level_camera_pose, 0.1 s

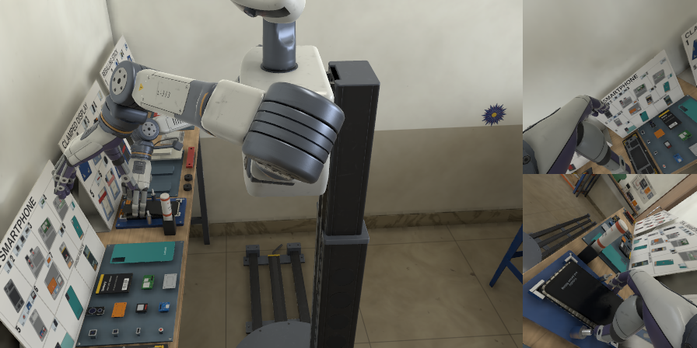R -370 870 1163, -18 98 -7, 6 -6 -100, 66, tips 15 5 124, 24 85 126, 6 86 125, -10 43 56, -22 41 51. L -302 503 737, 0 100 0, 100 0 2, 96, tips 15 12 123, 21 -106 124, 4 -106 125, -13 -107 122, -28 -104 102. Base. Camera 902, -1 55 84, 100 2 0
R408717541482598493506494400066t500500500i500500500m500500500r500500500l500500500 L424626434500600500600500502096t500500500i500500500m500500500r500500500l500500500 B500500500

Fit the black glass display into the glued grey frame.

R408717541482598493506494400051t500514500i500493500m500493499r500499500
